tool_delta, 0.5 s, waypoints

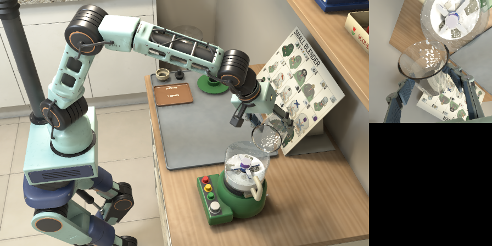R 256 800 809, 50 85 17, -81 39 43, 79. Base. Camera 1080, 0 70 72, 100 0 0

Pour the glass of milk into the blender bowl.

R504471535496538480491 B500500500
